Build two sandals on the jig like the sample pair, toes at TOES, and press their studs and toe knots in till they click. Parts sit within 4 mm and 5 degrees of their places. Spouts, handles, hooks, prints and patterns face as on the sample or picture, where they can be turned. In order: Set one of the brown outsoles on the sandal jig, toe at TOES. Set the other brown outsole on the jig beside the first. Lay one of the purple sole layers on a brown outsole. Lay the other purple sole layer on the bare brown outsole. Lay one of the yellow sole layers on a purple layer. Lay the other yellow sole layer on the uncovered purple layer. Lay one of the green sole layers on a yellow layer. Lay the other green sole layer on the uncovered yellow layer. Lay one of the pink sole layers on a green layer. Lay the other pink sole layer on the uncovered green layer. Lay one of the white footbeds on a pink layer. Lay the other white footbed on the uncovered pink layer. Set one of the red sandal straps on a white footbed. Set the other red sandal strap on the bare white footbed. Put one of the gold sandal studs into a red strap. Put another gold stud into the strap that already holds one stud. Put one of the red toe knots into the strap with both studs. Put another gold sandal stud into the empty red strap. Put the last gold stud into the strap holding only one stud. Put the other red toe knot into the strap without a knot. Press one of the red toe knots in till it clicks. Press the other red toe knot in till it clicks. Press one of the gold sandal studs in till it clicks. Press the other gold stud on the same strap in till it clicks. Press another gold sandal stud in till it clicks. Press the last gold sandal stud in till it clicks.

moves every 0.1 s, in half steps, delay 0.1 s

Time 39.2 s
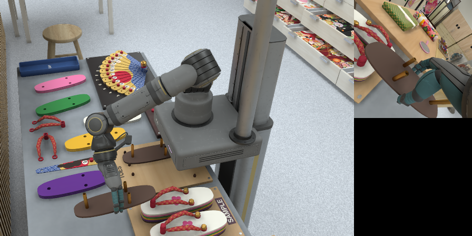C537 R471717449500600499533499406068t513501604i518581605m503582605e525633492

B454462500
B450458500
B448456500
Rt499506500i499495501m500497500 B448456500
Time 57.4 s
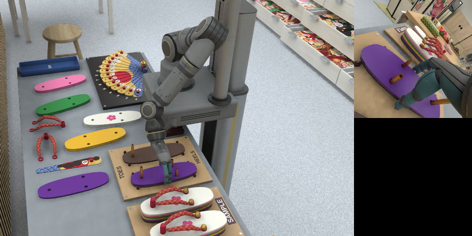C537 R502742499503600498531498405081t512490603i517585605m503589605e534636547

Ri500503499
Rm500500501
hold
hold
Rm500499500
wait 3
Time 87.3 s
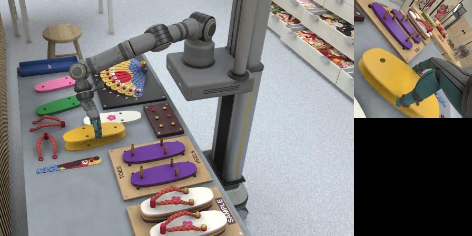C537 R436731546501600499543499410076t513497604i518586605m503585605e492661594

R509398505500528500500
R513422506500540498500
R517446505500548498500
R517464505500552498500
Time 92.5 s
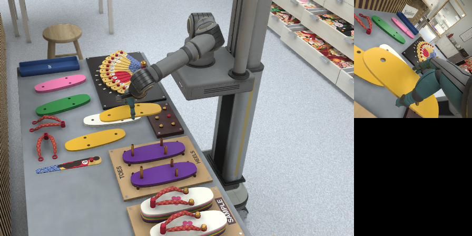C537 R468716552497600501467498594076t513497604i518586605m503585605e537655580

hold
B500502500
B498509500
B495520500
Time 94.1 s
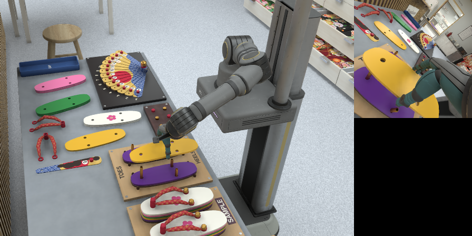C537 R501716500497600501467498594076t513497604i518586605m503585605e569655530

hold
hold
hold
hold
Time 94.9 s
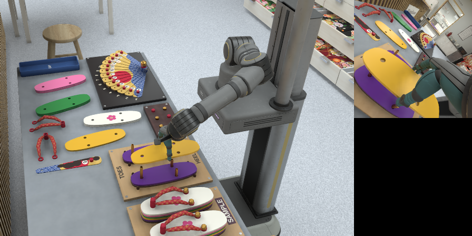C537 R501717499497600501467498594076t513497604i518586605m503585605e570655528

R498534498496500503500
R498538498
R498538498496500503500
R496534499e496510499
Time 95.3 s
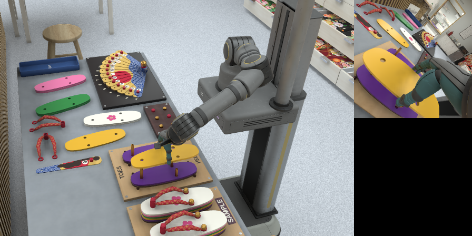C537 R501722499496600500467499594076t513497604i518586605m503585605e570657527

R496524501e494504499
R498512500498498500500
hold
hold
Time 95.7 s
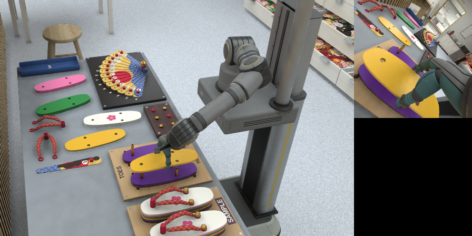C537 R501725499495600499466499594076t513497604i518586605m503585605e570658527

hold
hold
R498504502
R498510500500502502500
R498518500
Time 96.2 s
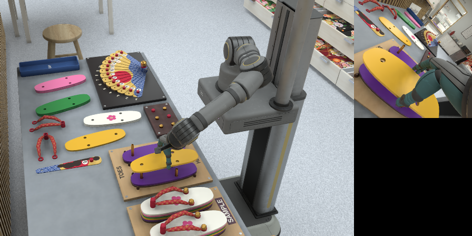C537 R501726498495600499466500594076t513497604i518586605m503585605e570658527

R498522500
R498526502
R498528502
R498528502
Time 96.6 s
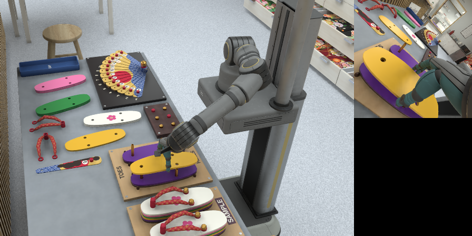C537 R501729498494600499467499594076t513497604i518586605m503585605e570660526

R498528500e488506498
R498532500e486502500
R498538500
R498540502
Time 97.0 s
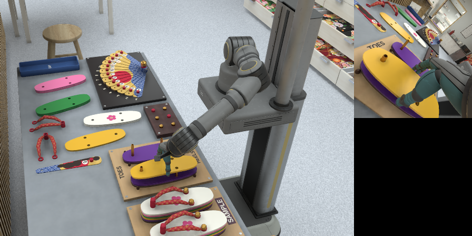C537 R501734498494600499467499594076t513497604i518586605m503585605e568661526

R500538502
R500526502
hold
hold
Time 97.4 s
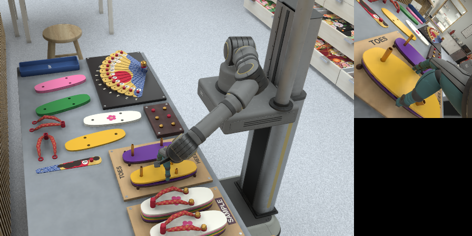C537 R501739498494600499467499594076t513497604i518586605m503585605e567664526

hold
R498500502
hold
hold
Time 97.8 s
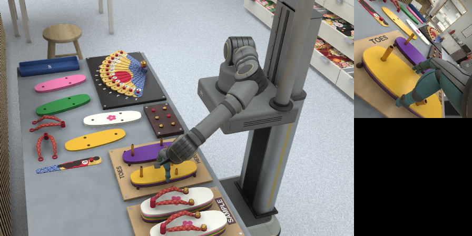C537 R501740498494600499467499594076t513496604i518586605m503584605e567664526

hold
Rt500501500m500499500
Rt500501500m500500501
Rt500499500i500501500m500501500
Rt500498500i500502499m500502500
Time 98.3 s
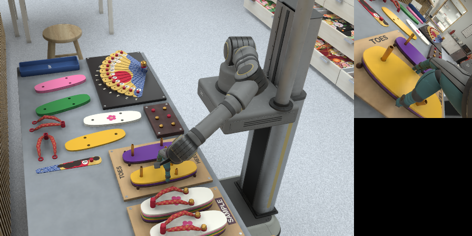C537 R501740498494600499467499594077t513496604i518586605m503585605e567664526

Rt500497500m500502499
Rt500495499m500504500
Rt500495499i500503499
hold
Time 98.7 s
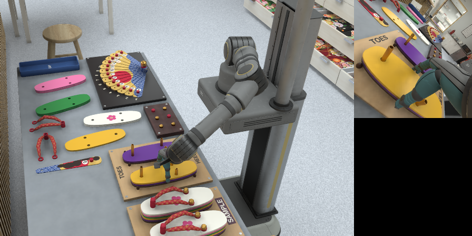C537 R501740498494600499467499594081t512492604i518585606m503589605e567664526

Ri500504499
hold
hold
hold
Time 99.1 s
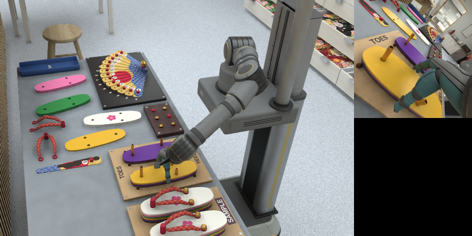C537 R501740498494600499467499594081t512489603i518589604m503590605e567664526

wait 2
R498488500
R498470500
R496442503
R493410507
R475396518500498498500
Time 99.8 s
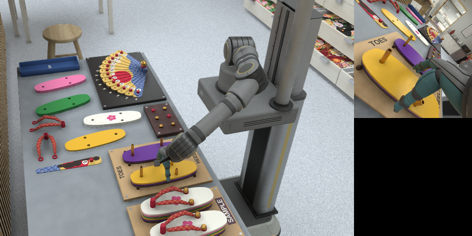C537 R501735498494600499467499594081t512489603i518589604m503590605e568660526

R448400539
R417424561502496498500e468452513
R392454579502494498500
R381478587502494498500
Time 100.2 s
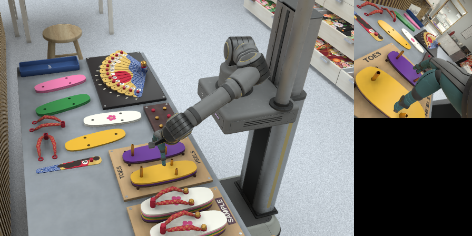C537 R495722503495600499466499594081t512489603i518589604m503590605e567654528

R373492592502494498500
R371496592502494498500
R370498595502494498500
R370498595502492498500
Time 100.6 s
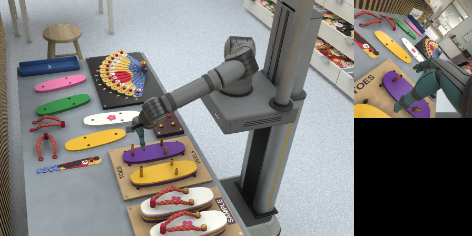C537 R474719518497600500462499593081t512489603i518589604m503590605e553652530

R370500595
R369500593502492498500
R372502594
R379512589502494500500e398526547
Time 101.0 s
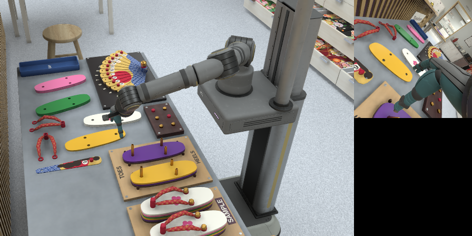C537 R456719530498600500460499591081t512489603i518589604m503590605e542654533

R392530581502494500500
R415546563
R444554542
R471546521
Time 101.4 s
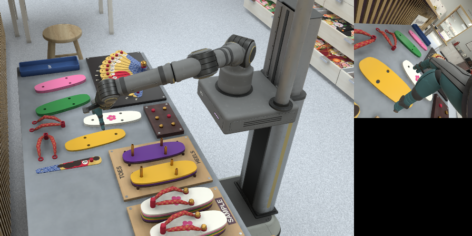C537 R439722543499600502457498590081t512489603i518589604m503590605e527660540

R489530510
R496514503
R498504502
hold
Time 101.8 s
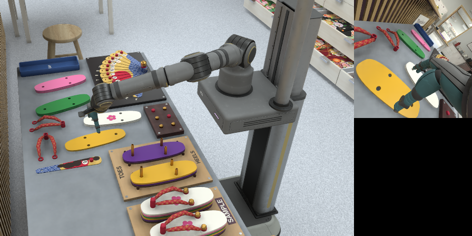C537 R435728546499600502456498590081t512489603i518589604m503590605e524664542

hold
R500514502
R500532502
R500554502500498498500
R498568502
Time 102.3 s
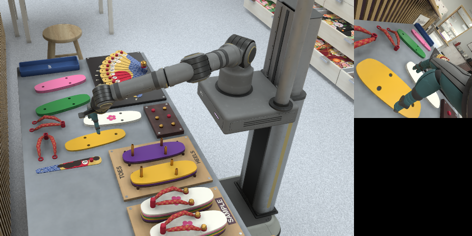C537 R435731546499600502456498590081t512489603i518589604m503590605e523666542

R498574502e480530515
R500570500e475522520
R500558500
R500542500e485506519
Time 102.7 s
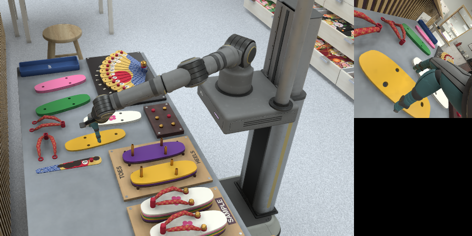C537 R435741546500600502456498590081t512489603i518589604m503590605e521670544

R500526500e490504512
Re489498510
R500504500
hold
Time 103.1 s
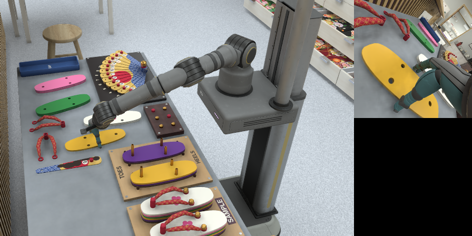C537 R435747546500600502455498590081t512489603i518589604m503590605e518671547

hold
hold
Rt500503501i500495501m500497500
Rt500505501i500493501m500495500
Ri500493500m500495500
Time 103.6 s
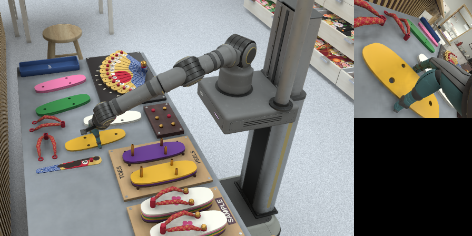C537 R435747545500600502455499590081t512490603i518587605m503589605e518671547

Rt500505501i500495500m500495500
Rt500502500i501500500m500495500
Ri500501500m500495500
Rm500499500
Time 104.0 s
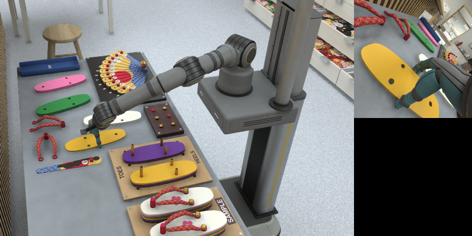C537 R435747545500600501455499590076t513494604i518582605m503582605e518671547

Rt500504501i500496500
R498496502
R498482502
R498462502i500498501
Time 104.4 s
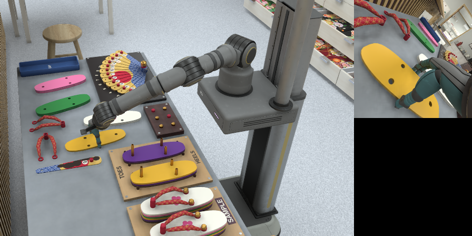C537 R435746546500600502455499590075t513494604i518581605m503582605e518670547

R500430502e516462485
R500404502
R500384500500498500500
R500376500500492500500
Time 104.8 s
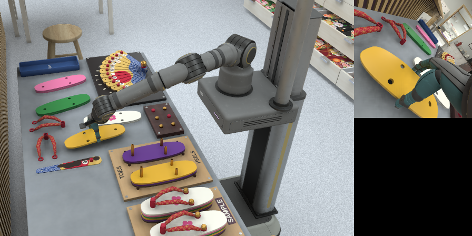C537 R435738546500600501455499590075t513494604i518582605m503582605e520666545

R504388499500480500500
R506406499500468500500
R508432499500458500500e548432486
R510454496500452500500
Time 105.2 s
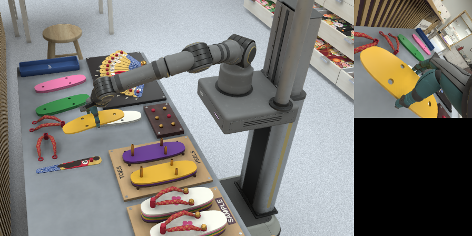C537 R435721545499600501448499586075t513494604i518582605m503582605e525654544

R510472496500448500500
R510482496500448500500e540454495
R510490496500448500500e535458500
R508494497498448500500
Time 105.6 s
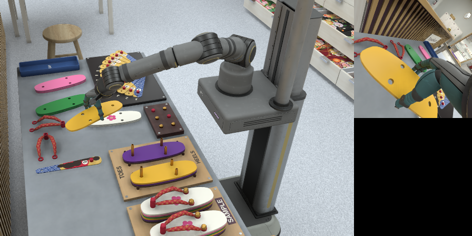C537 R437715544499600501428499569075t513494604i518582605m503582605e532645542

R507496495498448502500
R507498495498448500500
R507500495498448500500e510458525
R508500497498448500500e505460528
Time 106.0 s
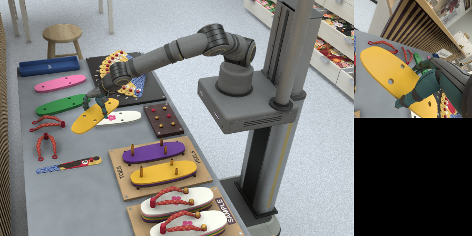C537 R438714543499600500410499543075t513494604i518582605m503582605e536637545

R508500499500450500500e499462533
R508498499500450500500e495460541
R508498497500448500500e488458551
R508498497498448500500e481460558
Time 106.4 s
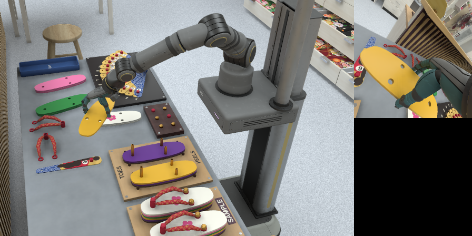C537 R440715543499600499402499518075t513494604i518582605m503582605e535631550

R508498497498448500500e480462560
R508498497500448500500e482472552
R508498497500448500500e486482537
R508498497500448500500e490490524
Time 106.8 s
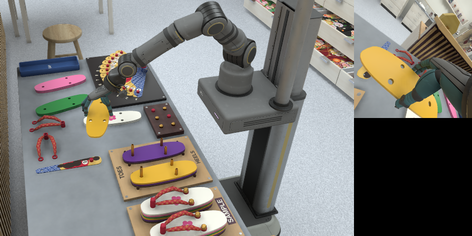C537 R441715542499600498401499490075t513494604i518582605m503582605e532626558

R508498497498448500500e489496518
R507498495498446500500e488500514
R505498495498446502500e486502514
R505498493498446502500
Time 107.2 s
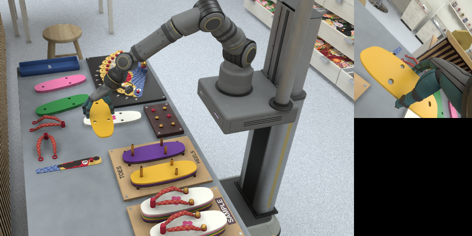C537 R442715541500600498407500463075t513494604i518582605m503582605e531626561

R505498495498446502500e483508509
R507498495498448500500
R508498497500448500500e483518495
R507498495500448500500e482522491
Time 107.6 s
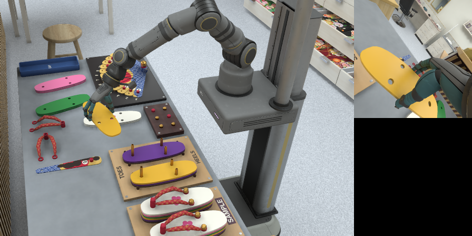C537 R443714540500600497419498441075t513494604i518582605m503582605e529627562

R508498497500448500500e482526487
R507500495500448500500e480528487
R507500495498448500500e478532488
R508500497500448500500e476534488
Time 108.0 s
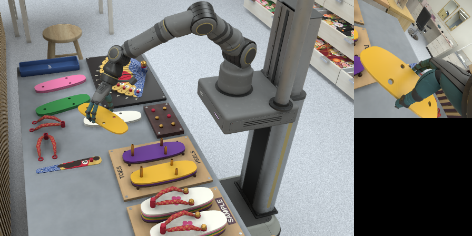C537 R444714539501600498441499419075t513494604i518582605m503582605e525631560

R508500497500448498500e476538488
R508500497500448498500e474540488
R508500497500448498500e474542490
R508500497500448500500e474544490
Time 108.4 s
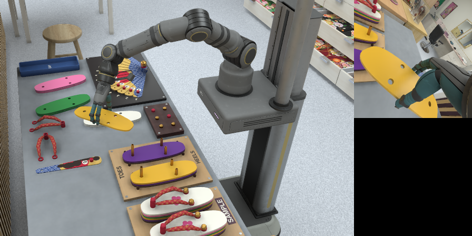C537 R446714538502600498465499406075t513494604i518582605m503582605e521637558

R509500494500448500500e474546492
R509500494500448500500e474548492
R509500494500448498500e473550496
R507502495500448498500e473552498
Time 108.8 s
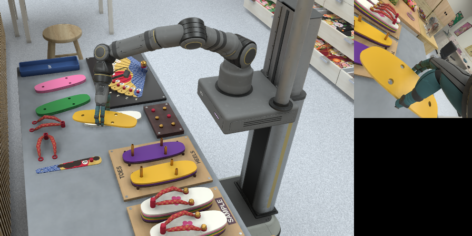C537 R447714538502600498489499401075t513494604i518582605m503582605e519642557

R508504497500448498500e474554502
R508506497498450500500e474552504
R507508495498456500500e477548506
R508510497500464500500e479538508
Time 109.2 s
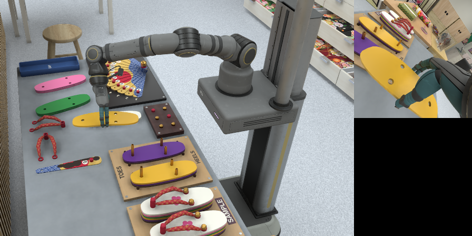C537 R448715537503600499520498402075t513494604i518582605m503582605e514652558

R504508497500476500500
hold
hold
hold
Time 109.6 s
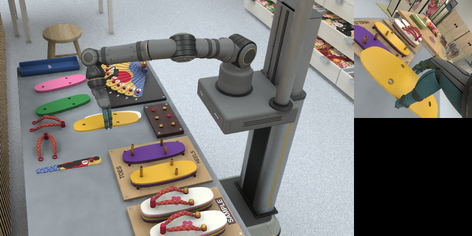C537 R449716536503600500533498405075t513494604i518582605m503582605e512655558

hold
hold
B493504500
B481511500
R504496501500500500500 B467520500
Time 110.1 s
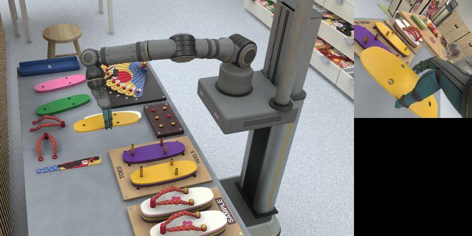C537 R450717536504600499533498406075t513494604i518582605m503582605e515655558

B457527500
B450531500
R502500500 B447532500
B449531500
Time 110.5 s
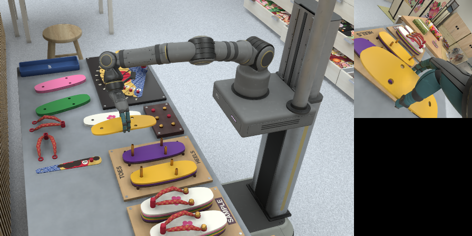C537 R471716531504600499533498406075t513494604i518582605m503582605e537655553

B455527499
B465521499
B478513500
hold
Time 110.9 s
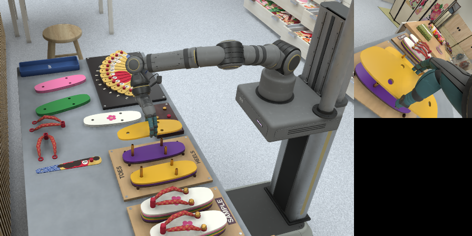C537 R491716527503600499533498406075t513494604i518582605m503582605e554655549

hold
hold
hold
hold
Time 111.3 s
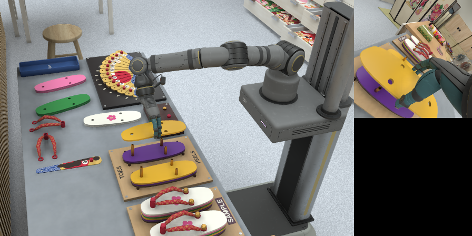C537 R491717527504600499533498406075t513494604i518582605m503582605e555655549

hold
hold
R500510500
R502522500
R502534498
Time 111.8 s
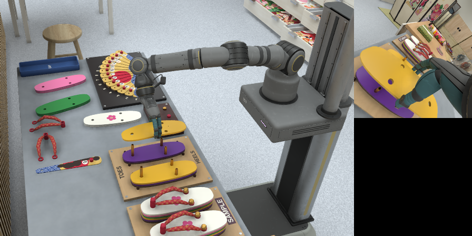C537 R491717526503600499533498406075t513494604i518582605m503582605e555656549

R502538498500500502500
R500538498
R500534500502502502500
R500524500
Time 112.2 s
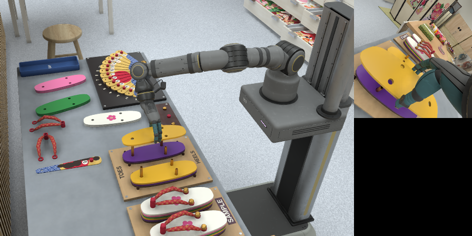C537 R492723526503600499533499406075t513494604i518582605m503582605e554658548

hold
R502506500500500500500
hold
R500500502
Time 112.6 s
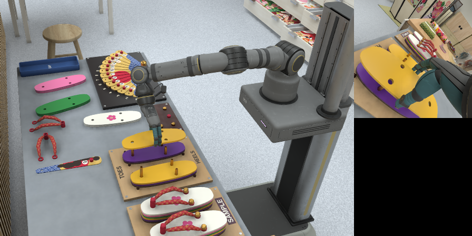C537 R492725526503600500532499405075t513494604i518582605m503582605e554659548

hold
hold
R500504502
R500510500
R500518500
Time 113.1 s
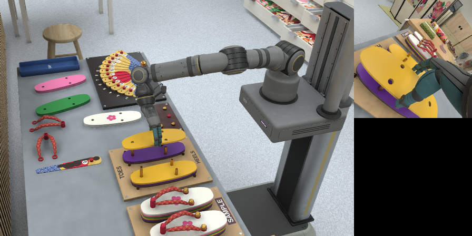C537 R492726526503600500533499405075t513494604i518582605m503582605e554659548

R498522500
R498524502
R500528502
R500528502
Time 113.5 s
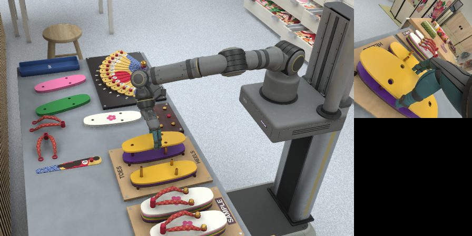C537 R492730526503600500533499405075t513494604i518582605m503582605e554661548

R500528502
R500532502
R500538502
R500540500
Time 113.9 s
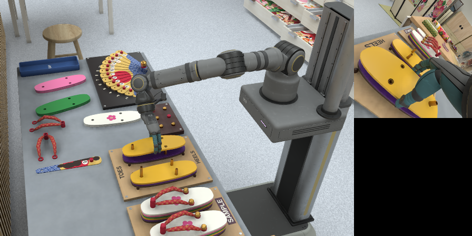C537 R492735526503600500532499405075t513494604i518582605m503582605e553664548

R500536500
R500526500
hold
hold
